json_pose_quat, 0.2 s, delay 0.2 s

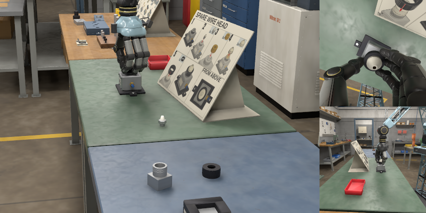R 713 83 969, 0 -1 -100, 8 -100 1, 49, tips 0 -33 175, 30 26 177, 0 38 179, -30 19 175. Camera -142 -1503 1436, 50 80 -32, 85 -52 1
{"arm": {"position": [0.713, 0.083, 0.969], "rotation": [0.005, 0.999, 0.042, -0.001], "gripper": 0.049, "thumb": [0.000, -0.033, 0.175], "index": [0.030, 0.026, 0.177], "middle": [0.000, 0.038, 0.179], "ring": [-0.030, 0.019, 0.175]}}

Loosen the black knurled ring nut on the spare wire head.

{"arm": {"position": [0.711, 0.082, 0.970], "rotation": [0.001, 0.905, 0.426, 0.000], "gripper": 0.033, "thumb": [0.000, -0.007, 0.166], "index": [0.030, 0.014, 0.174], "middle": [0.000, 0.013, 0.172], "ring": [-0.030, 0.016, 0.174]}}
